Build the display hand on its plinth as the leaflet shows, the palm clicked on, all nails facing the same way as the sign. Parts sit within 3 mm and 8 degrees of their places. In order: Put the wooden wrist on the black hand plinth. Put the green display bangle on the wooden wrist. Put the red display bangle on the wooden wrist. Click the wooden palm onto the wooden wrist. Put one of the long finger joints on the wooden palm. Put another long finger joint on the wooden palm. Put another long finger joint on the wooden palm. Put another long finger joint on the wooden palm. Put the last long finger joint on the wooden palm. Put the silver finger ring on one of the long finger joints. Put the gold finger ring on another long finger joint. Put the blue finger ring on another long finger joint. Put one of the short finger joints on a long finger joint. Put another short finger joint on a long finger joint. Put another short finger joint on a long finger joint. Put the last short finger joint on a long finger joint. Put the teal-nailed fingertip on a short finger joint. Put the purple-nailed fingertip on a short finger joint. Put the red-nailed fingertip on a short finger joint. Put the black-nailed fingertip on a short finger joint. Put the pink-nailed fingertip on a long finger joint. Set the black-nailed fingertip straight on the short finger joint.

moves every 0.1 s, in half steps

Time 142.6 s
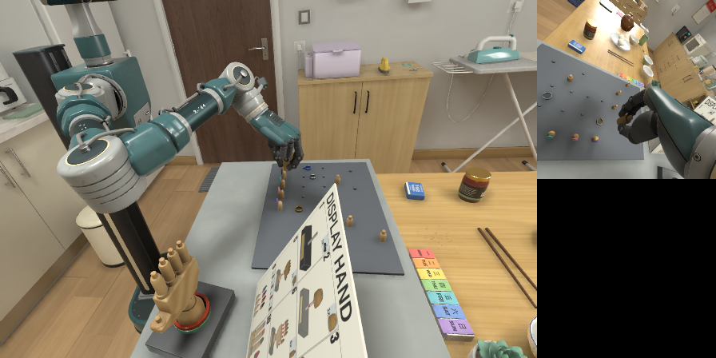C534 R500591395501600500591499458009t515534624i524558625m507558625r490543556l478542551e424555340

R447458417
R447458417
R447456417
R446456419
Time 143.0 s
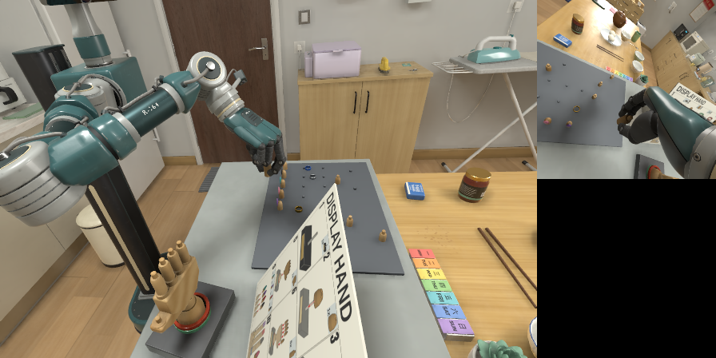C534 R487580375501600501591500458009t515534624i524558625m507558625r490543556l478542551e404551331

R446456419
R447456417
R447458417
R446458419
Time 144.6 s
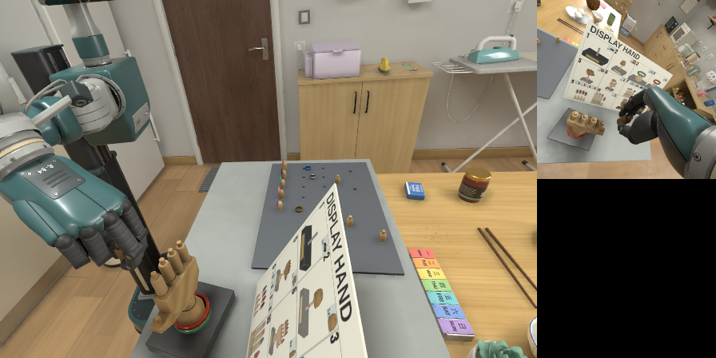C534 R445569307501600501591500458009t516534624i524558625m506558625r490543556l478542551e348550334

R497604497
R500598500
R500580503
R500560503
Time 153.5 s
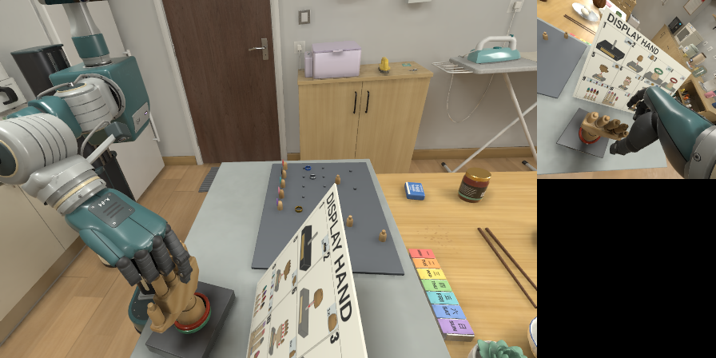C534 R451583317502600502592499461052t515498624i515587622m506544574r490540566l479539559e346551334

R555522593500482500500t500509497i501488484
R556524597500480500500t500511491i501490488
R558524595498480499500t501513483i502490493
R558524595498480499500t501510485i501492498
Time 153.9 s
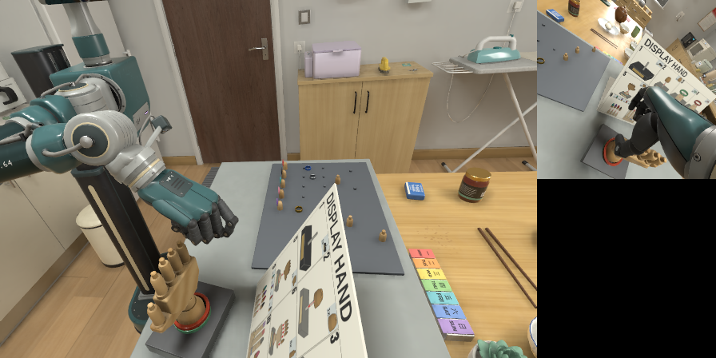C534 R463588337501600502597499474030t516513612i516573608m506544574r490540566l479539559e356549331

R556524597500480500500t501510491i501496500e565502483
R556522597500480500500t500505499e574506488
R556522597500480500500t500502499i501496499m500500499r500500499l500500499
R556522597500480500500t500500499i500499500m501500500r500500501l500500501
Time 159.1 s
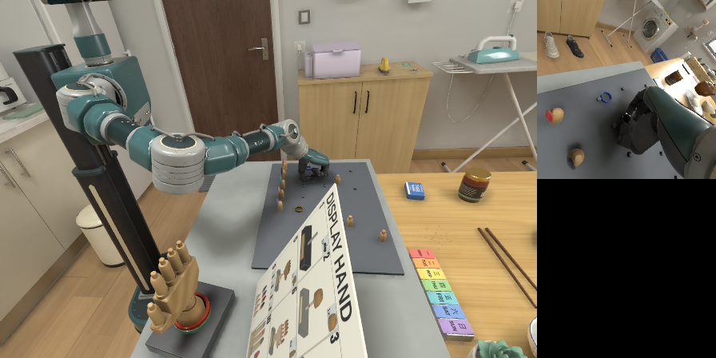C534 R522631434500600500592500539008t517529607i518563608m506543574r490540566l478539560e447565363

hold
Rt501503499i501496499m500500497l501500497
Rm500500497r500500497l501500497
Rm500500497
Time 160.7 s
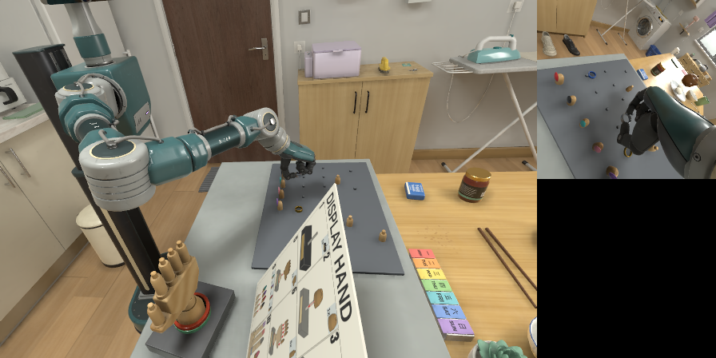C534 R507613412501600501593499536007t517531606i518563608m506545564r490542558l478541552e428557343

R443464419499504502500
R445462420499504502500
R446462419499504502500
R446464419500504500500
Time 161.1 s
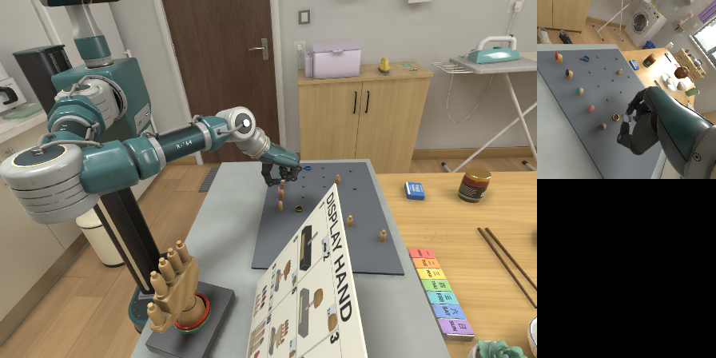C534 R495606394500600500594500533007t517531606i518563608m506545564r490542558l478541552e409553333

R443464419502504501500
R443464419500504503500
R445464420499504502500
R445464420500504500500
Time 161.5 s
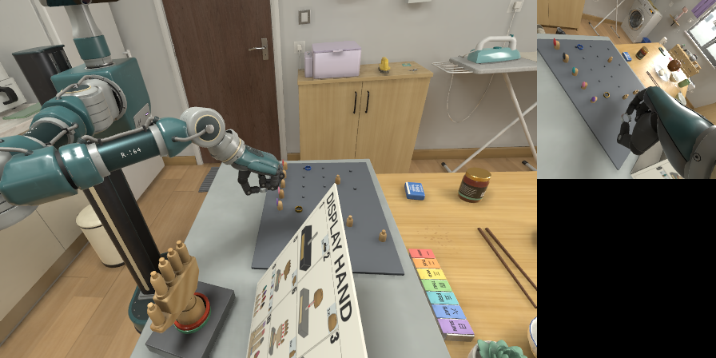C534 R483598376500600500595500530007t517531606i518563608m506545564r490542558l478541552e389551328

R443464419500504500500
R443462419500504500500
R445462420499504502500
R445464420500504503500
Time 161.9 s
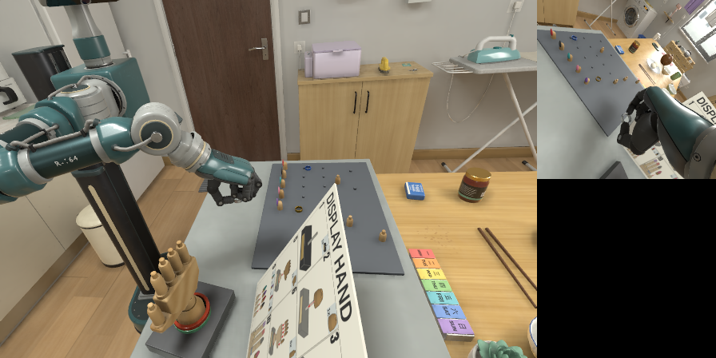C534 R471590358501600500596499527007t517531606i518563608m506545564r490542558l478541552e370550328

R446464419502506501500
R445464417500506500500
R443464419
R445468423499502502500
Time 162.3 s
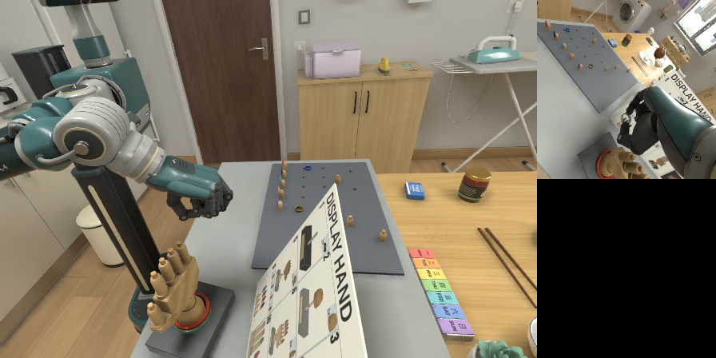C534 R460582340501600500597499524007t517531606i518563608m506545564r490542558l478541552e356550331

R451478428
R465502449
R481524473
R492522491
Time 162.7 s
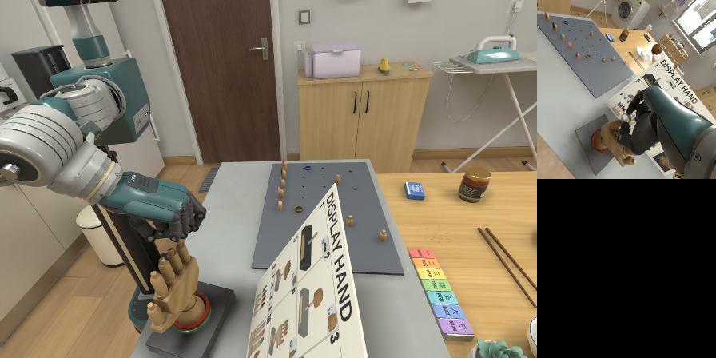C534 R452582328500600500597500523007t517531606i518563608m506545564r490542558l478541552e350550333

hold
hold
hold
R500500503500502500500
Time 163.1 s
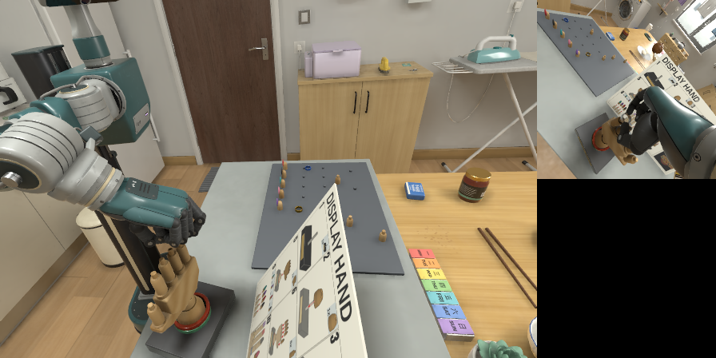C534 R451583328500600500597500523007t517531606i518563608m506545564r490542558l478541552e350550333

hold
hold
Rt500501500i501495498r500501500
hold
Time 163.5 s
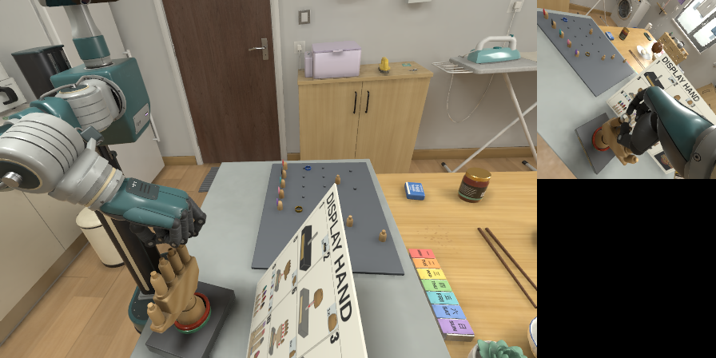C534 R451583328500600500597500522008t517531606i518562608m506545564r490542558l478541552e350550333

hold
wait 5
R500498503
hold
hold
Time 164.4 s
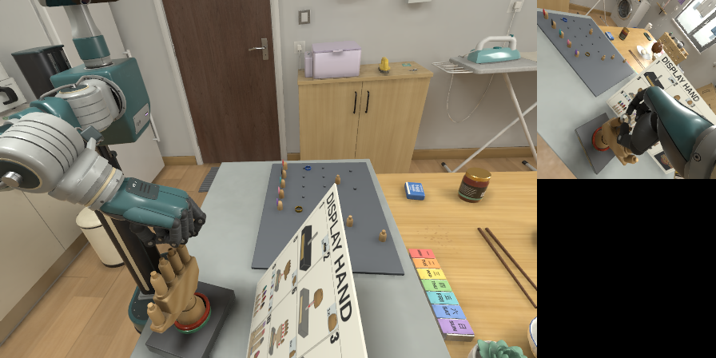C534 R452583328500600500597500522008t518530607i518562607m506545564r490542558l478541552e350550333

hold
R500502503
R503506503
R503508503
R500510503
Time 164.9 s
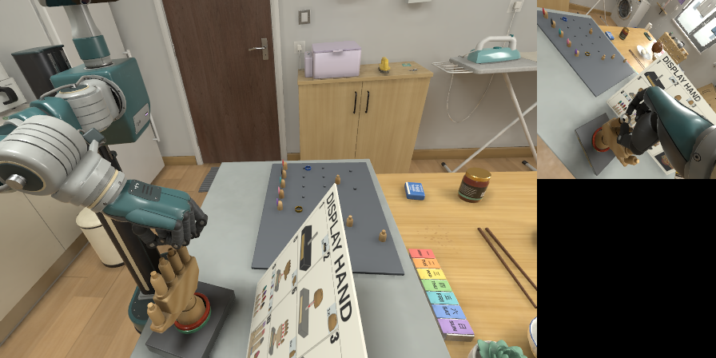C534 R452584328500600500597500522008t518530607i518562607m506545564r490542558l478541552e350550333

R499510502
R499510502
R502508501
R502506501
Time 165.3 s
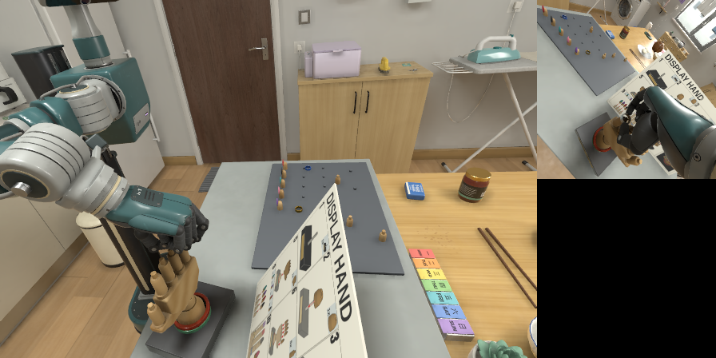C534 R452587328500600500598500522008t518530607i518562607m506545564r490542558l478541552e350550333

R502506501
R500506503
R500506503
R499508502
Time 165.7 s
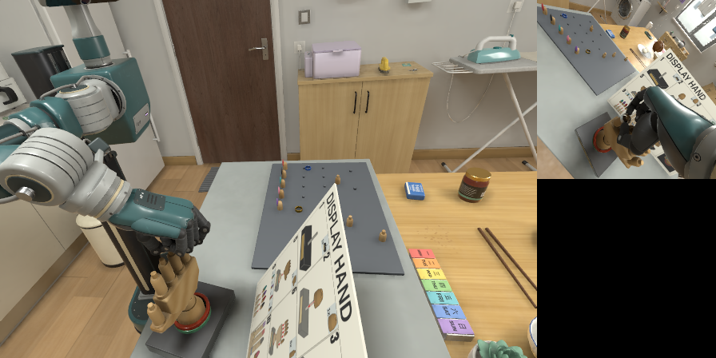C534 R452588328500600500597500522008t518530607i518562607m506545564r490542558l478541552e350550333

R497510503
R497510503
R500510503
R500510503
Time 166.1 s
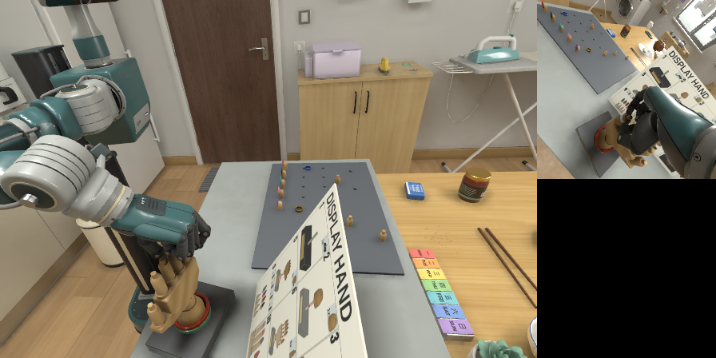C534 R452590328500600500598500522008t518530607i518562607m506545564r490542558l478541552e349550333

R500508503
hold
hold
hold
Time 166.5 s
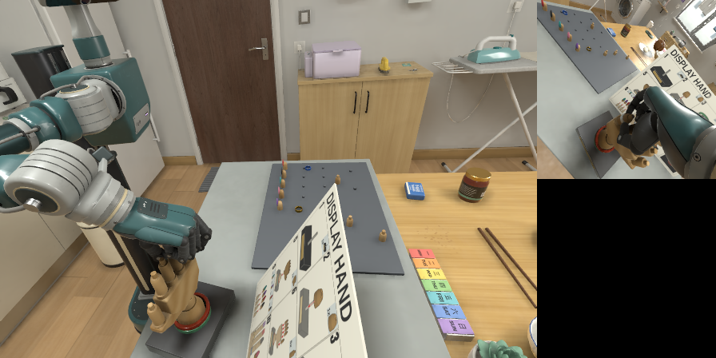C534 R452592328500600500598500522008t518530607i518562607m506545564r490542558l478541552e349550333

Rt500501499i501498499
Rt500501500i500499500
Rt500499500i500501500
Rt500498500i500502500
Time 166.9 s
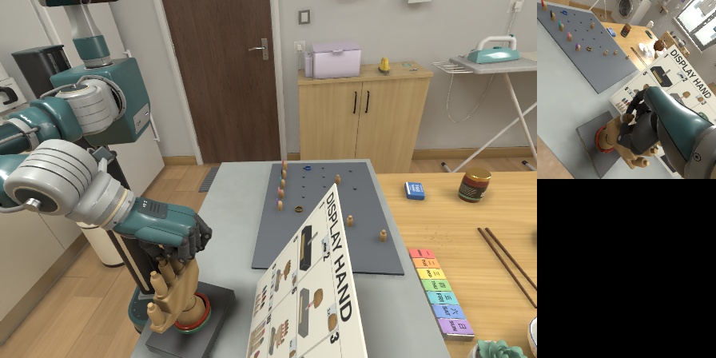C534 R452592328500600500598500522009t517530607i518563608m506545564r490542558l478541552e349550333

Rt500497500i500502499
Rt500496501i500503500
Rt500497500i499504500m500500502r500499501l500500501
Rm500499505r500500503
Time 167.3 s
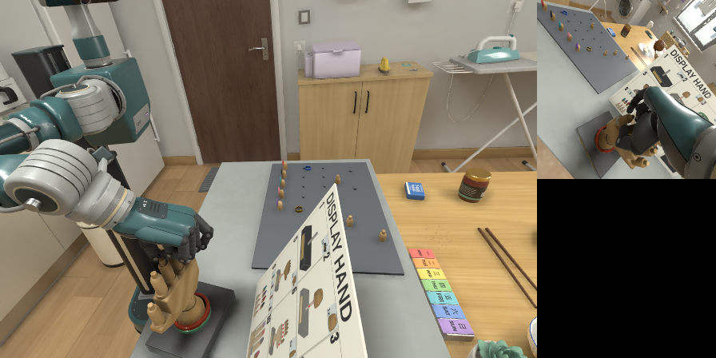C534 R452592328500600500598500522015t518526607i518567608m506544565r490542558l478541553e349550333

Rm500499507r500500504l501497503
Rm500500506r500499504l501497504
Rm500500505r500500503l501498503
Rr500500502
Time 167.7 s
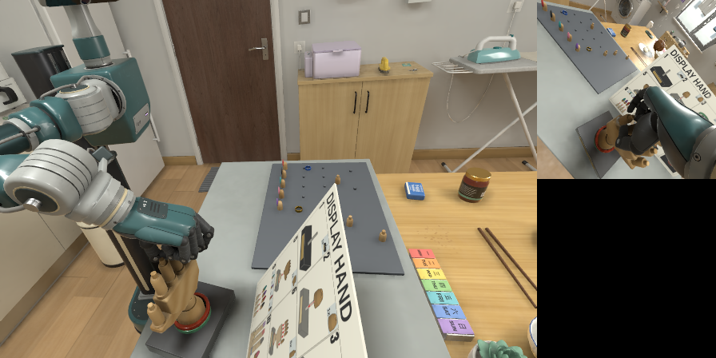C534 R452592328500600500598500522015t518525607i517568608m506544573r490541563l479538557e349550333

Rr500500502l500500502
hold
hold
R500476503t500499499i500501500r500499501l500501501
R502454507
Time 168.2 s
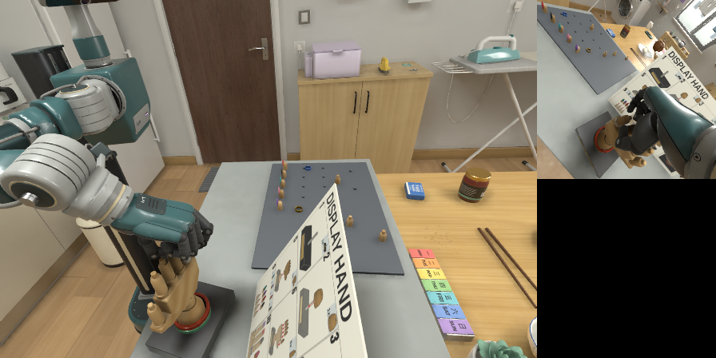C534 R452588328500600500598500522016t518525606i517569608m506544574r490541565l479538559e349550333

R517452526r500499501l500501501
R537464548
R554494568t499500500
R564520579
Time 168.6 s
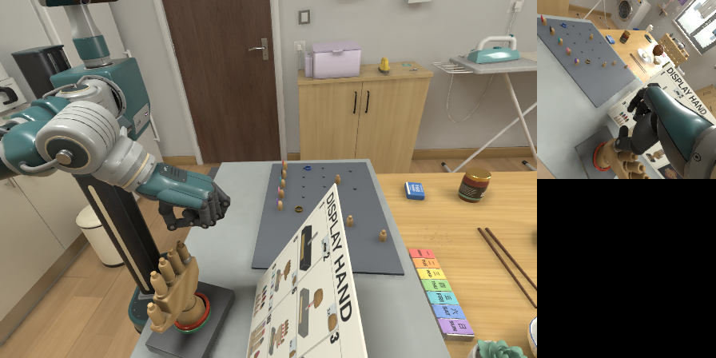C534 R461584339500600500597500522017t517524606i517569608m506544574r490540566l478539559e356549331

R567534585
R566534586
R566534586
R566534586
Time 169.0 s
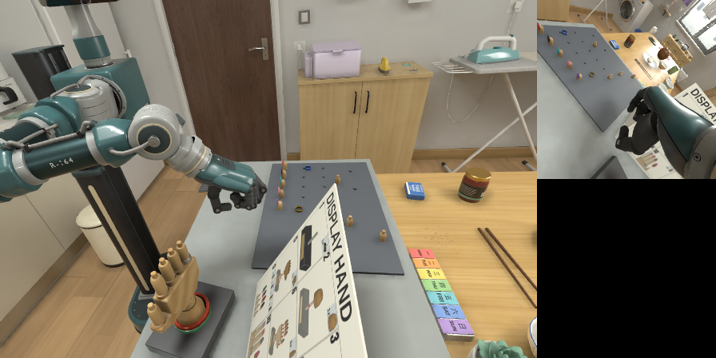C534 R476592357499600500597501522017t517525606i517569608m506544574r490540566l478539559e372549328

R566534586
R564534585
R564534585498500499500e593506509
R564534585
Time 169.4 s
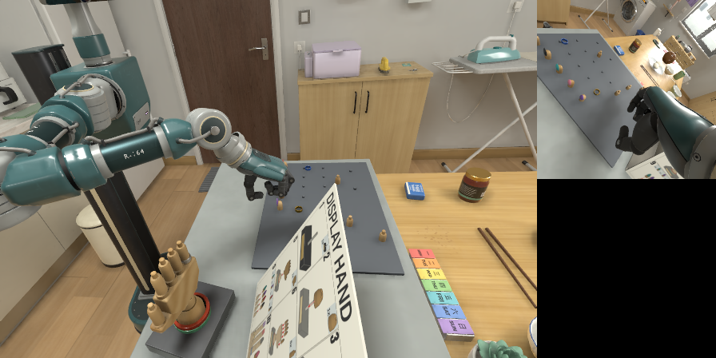C534 R491599375499600500597501522017t517525606i517569608m506544574r490540566l478539559e393551328

R564536585
R561542582e591510526
R555550574e584506531
R547556562
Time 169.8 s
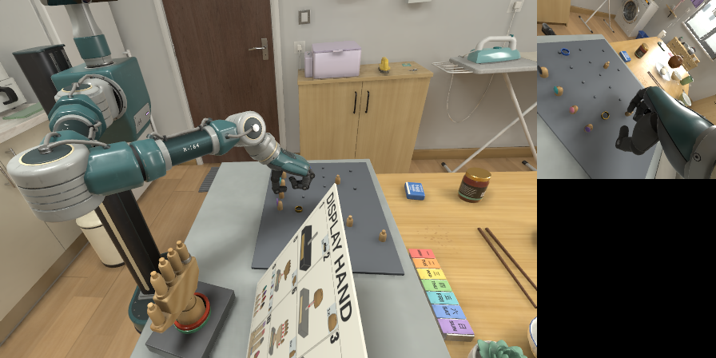C534 R504610391499600500597501522017t517525606i517569608m506544574r490540566l478539559e413553334

R528562541
R510554519
R500532506
hold
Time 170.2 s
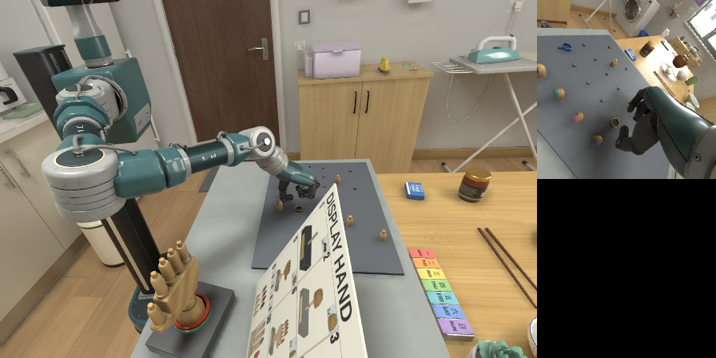C534 R507620395499600500598501522017t517525606i517569608m506544574r490540566l478539559e420557338

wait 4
R496498502
hold
hold
R497500500
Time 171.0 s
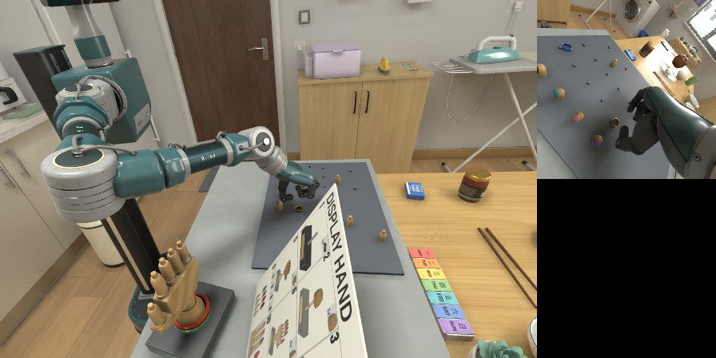C534 R507619395500600500598500522017t517525606i517569608m506544574r490540566l478539559e420557338

hold
hold
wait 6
R499514502
R500530503
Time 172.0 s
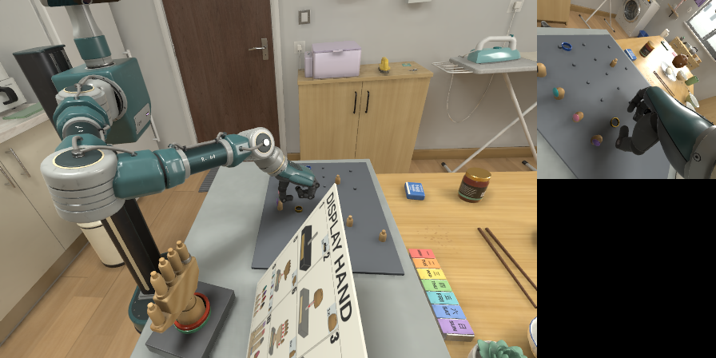C534 R506621395500600500598500522017t517525606i517569608m506544574r490540566l478539559e420557338

R500542503
R499542504
R497536503
R496526502500498497500
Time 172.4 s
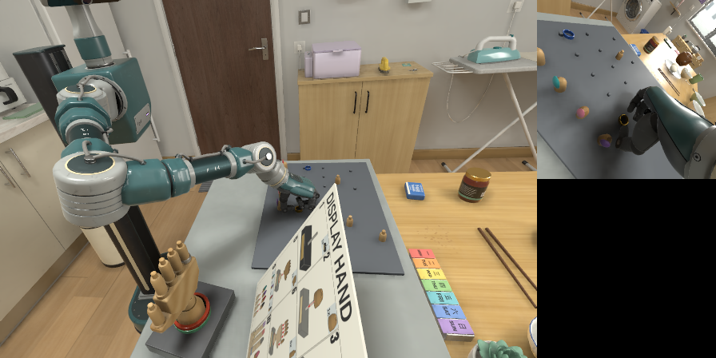C534 R507630395499600500597501522017t517525606i517569608m506544574r490540566l478539559e421560339

R497514500
R499504502500500500500
hold
hold
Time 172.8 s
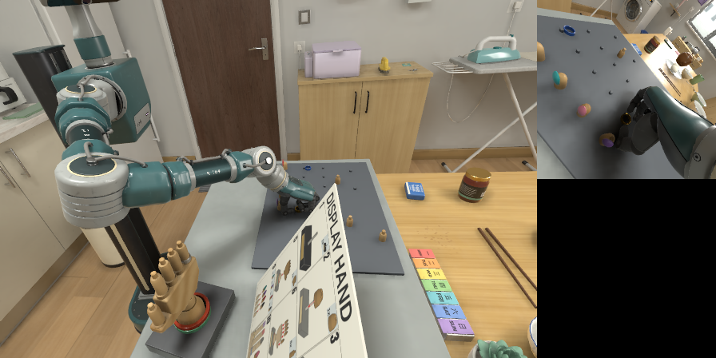C534 R507631395500600500597500523017t517524606i517569607m506544574r490540566l478539559e421561339

Rt501502501i500498501
Rt501505501i500496501
hold
R496502502i500495500
Ri500495500
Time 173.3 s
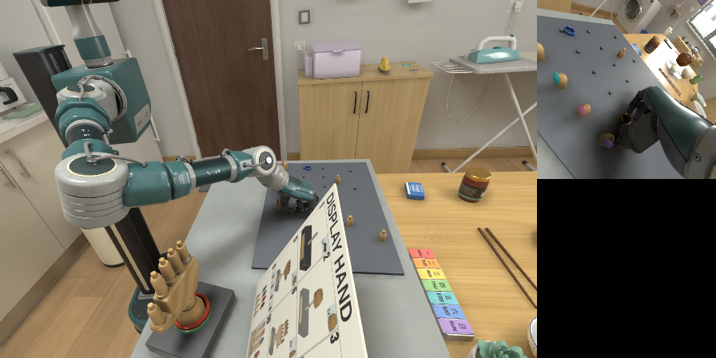C534 R507631395500600500597500523011t517528607i518564608m506544574r490540566l478539559e421561339

Rt500503499i501495500
R497500500i500495500
Rt500499499i500499499
Rt500501499i500497499m500500499r500500499l501500499
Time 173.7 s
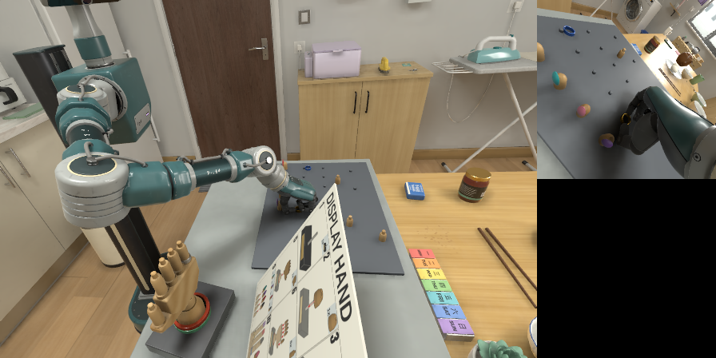C534 R507631395500600500597500523009t517528606i518562608m506544574r490540566l478539559e421561339

R496502502t500503498m500500497r500500497l501500497
Ri501496499
Rt501503499m500500497r500500497
Rm500500497r500500497l500500498
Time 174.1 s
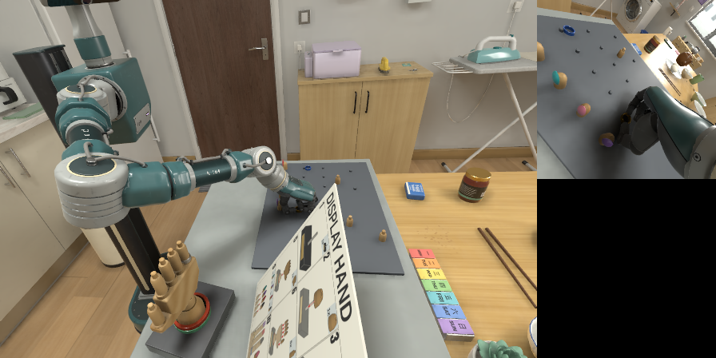C534 R507631395500600500597500523007t518530606i518562608m506544570r491540562l479539556e421561339

Rm500500497l500500498
Rm500500497r500500497l500501498
hold
Rt499502499m500500497r499501498l500501498
R497498503
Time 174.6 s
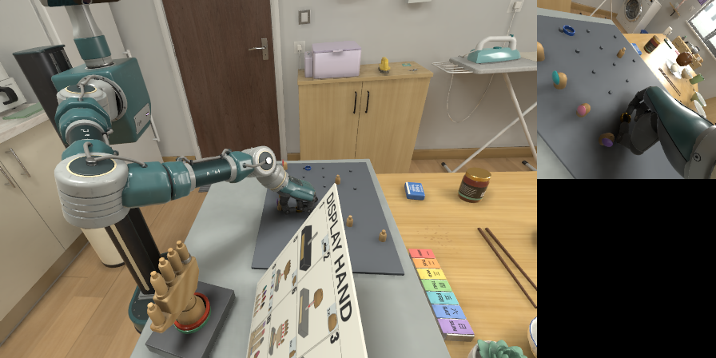C534 R507631395500600500597500523007t518531606i518562608m506544566r490540559l479540554e421561339

R496482502
R494462500m500501499r500501499l500501499
R486440485
R472428468e457468476
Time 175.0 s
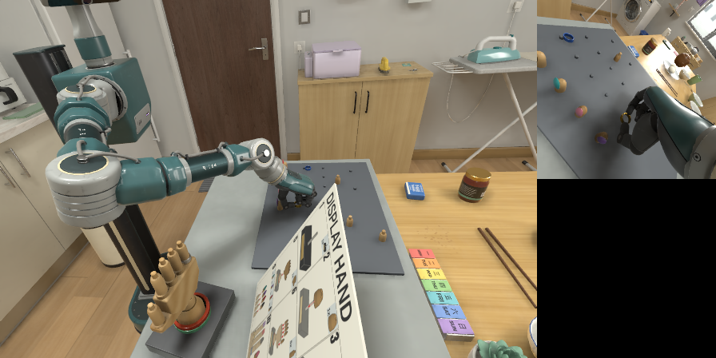C534 R506624394500600500597500523007t518531606i518562608m506544564r490541558l478541552e418559337

R457430449
R449436437
R442446429
R439448426
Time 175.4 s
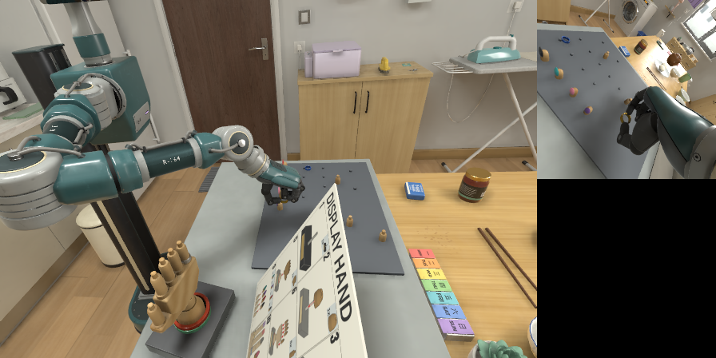C534 R495610380501600500597500523007t518531606i518562608m506545564r490541558l478541552e402552330

R438452425
R438452425
R438452425
R438452425
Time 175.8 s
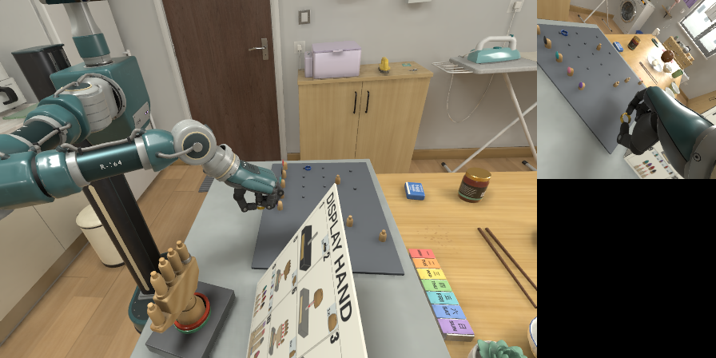C534 R482600363501600500597499523007t518531606i518562608m506545564r490541558l478541552e382549327

R439454426e421500500
R438454425e425506507
R438454425502502501500t500501499i500495497r500501500
R439452423
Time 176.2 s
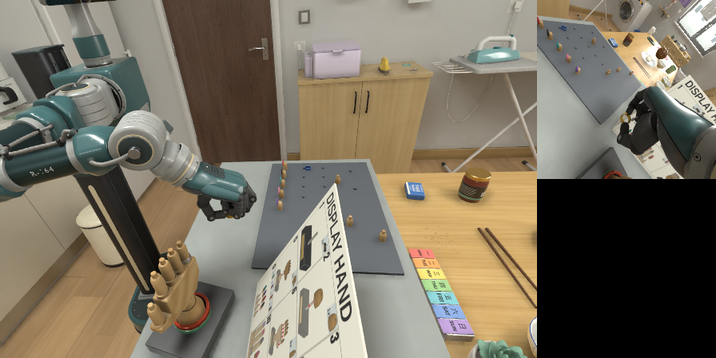C534 R469590347501600500597499522007t518531606i518562608m506545564r490542557l478541552e365549329

R438452425
R438454425
R439458426
R446466432
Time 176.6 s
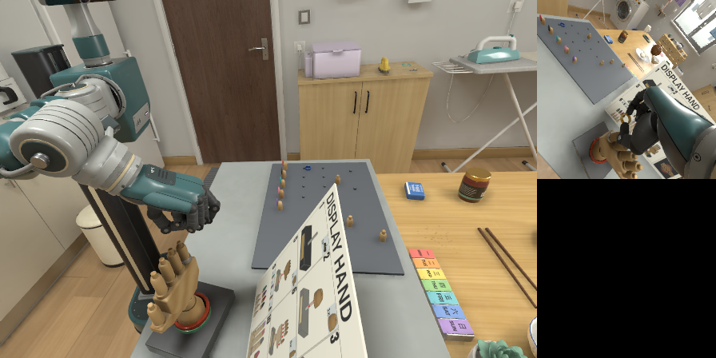C534 R456580330501600500598499522008t518530606i518562607m506545564r490542558l478541552e353550332

R460494452
R478520473
R492520491
R498508499499500502500
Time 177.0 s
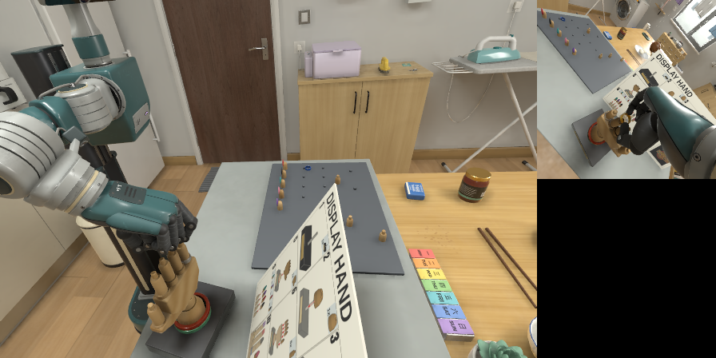C534 R450581323500600500598499522008t518530606i518562607m506545564r490542558l478541552e349550333

hold
hold
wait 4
R502500504
hold
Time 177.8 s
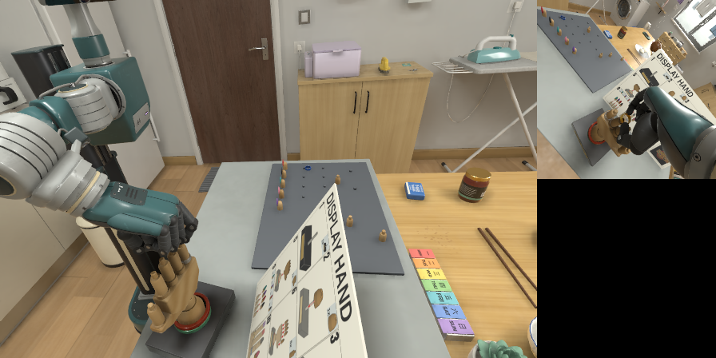C534 R450581323500600500597500522008t518530606i518562607m506545564r490542558l478541552e350550333

hold
R499498502
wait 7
R500502503
R502506501
